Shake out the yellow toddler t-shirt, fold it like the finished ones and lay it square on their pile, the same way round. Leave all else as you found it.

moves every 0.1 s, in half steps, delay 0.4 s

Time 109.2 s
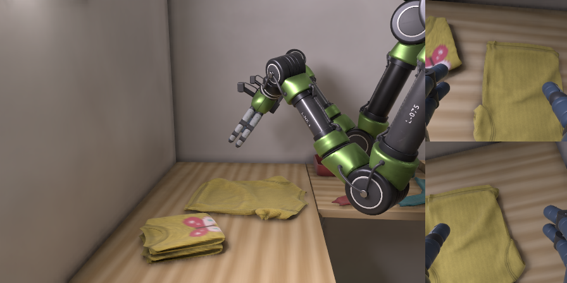C514 R532561571445582518531500595110t500436645i512562647m488563646e616577541 L518561514446582518524495597110t500564646i512437647m488437647e586577441

R500478498e496482503 L500478498e498484502
R500462498e496464503 L500462498e498466500
R500444498e496448503 L503446496e498450502
R503432496e491440507 L503432496e495442505
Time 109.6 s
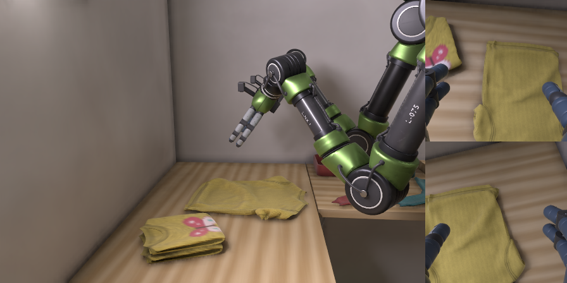C514 R532561571445582518532500595110t500436645i512562647m488563646e616577541 L519561514446582518524495597110t500564646i512437647m488437647e586577441

R503432496e493440505 L503432496e495440505
R502436498e496440503 L500436498e496442503
R500440498e498442502 L500442498e498442500
R502442498e498442502 L500442498e500442500
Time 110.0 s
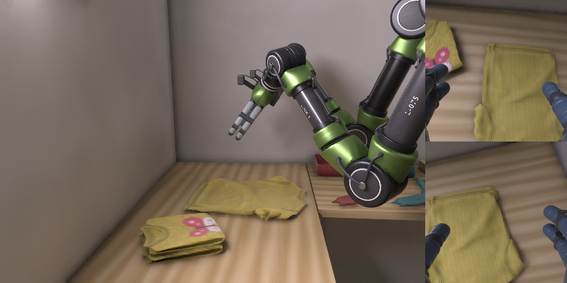C514 R532555571446582518532500595110t500436645i512562647m488563646e615573542 L519555514446582518524495597110t500564646i512437647m488437647e585573442

R502442498e500442500 L502442498e500444498
R502440498e498442502 L502440498e500442500
R502440498e498442502 L502440498e500442500
R502442498e498442500 L502442498e500442500
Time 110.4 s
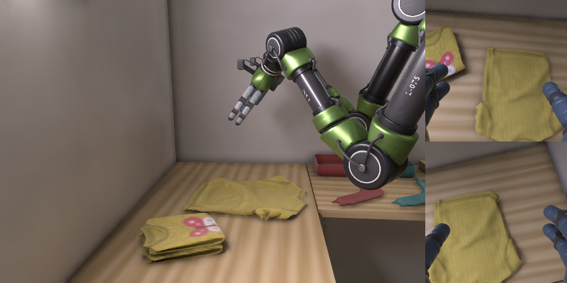C514 R532545571445582518531500595110t500436645i512562647m488563646e615564542 L519545514446582518524495597110t500564646i512437647m488437647e585564442

R501442496e500442500 L500442498e500442498
R501446496e502442498 L500446498e503442496
R501452496e507444495 L502454498e507446493
R502466498e506460497 L503468496e505460493
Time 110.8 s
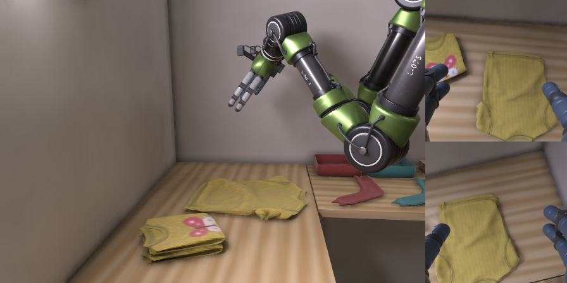C514 R532535571445582518531500595110t500436645i512562647m488563646e615552542 L519535514446582518524495597110t500564646i512437647m488437647e585552442

hold
R502492498
hold
hold
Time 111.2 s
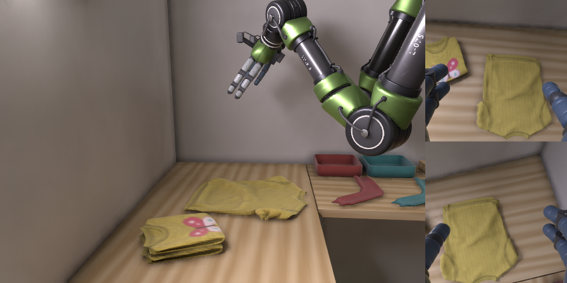C514 R532528571446582518531500595110t500436645i512562647m488563646e615546542 L519528514446582518524495597110t500564646i512437647m488437647e585546442

R506514499498500498500t500505500i500497499m500495500 L507514495500500498500t500496500i500503500m500503500
R514534500499498496500t500512500i500489499m500488500 L511534491499500496500t500488500i500511500m500511500
R526564503497498492500t500512500i500489500m500488500 L520564485497500494500m500511500
R534586505497498490500t500512500i500488500m500488500 L527586481497500492500t500488500i500511500m500511500
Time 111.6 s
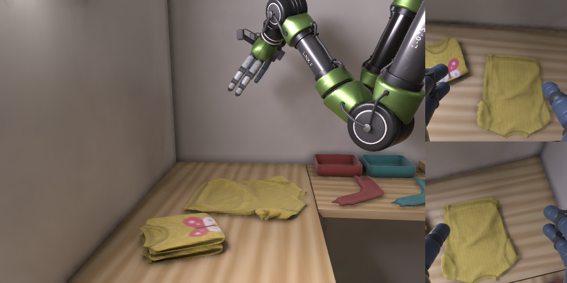C514 R532527571446582518531500595110t500436645i512562647m488563646e616543541 L519527514446582518524495597110t500564646i512437647m488437647e585543441

R537600507497498490500t500512500i500487500m500488500 L531602478495500489500t500488500i500511500m500511500
R537608507498498488500t500512500i500488500m500488500 L533608478496500487500t500488500i500511500m500511500
R539610509496500487500t500512500i500488500m500488500 L533610476496498487500t500488500i500511500m500511500
R539612507496500487500t500503500i500499500m500498500 L533610476496498487500t500489500i500511500m500511500
